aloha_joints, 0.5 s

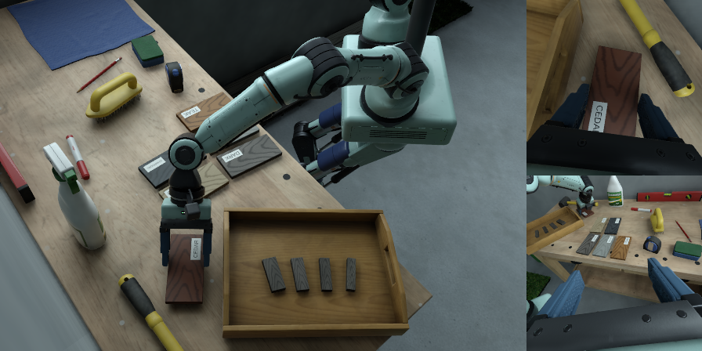R joints -26 -22 -12 137 48 35 82, 246 -38 261, 37 80 -48, 91 -41 3, 94. L joints 32 39 -3 63 122 -52 93, 366 662 32, -9 63 -77, 99 13 0, 72. Torso joints 270. Camera 253 1070 911, -2 -59 -81, -99 -10 10
[0.560, 0.688, -0.061, 1.091, 2.127, -0.905, 1.628, 0.76, -0.448, -0.388, -0.210, 2.398, 0.840, 0.602, 1.432, 1.00, 0.270]

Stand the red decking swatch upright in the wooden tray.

[0.593, 0.514, 0.006, 1.138, 2.123, -0.996, 1.160, 0.66, -0.448, -0.388, -0.210, 2.398, 0.840, 0.602, 1.432, 1.00, 0.270]
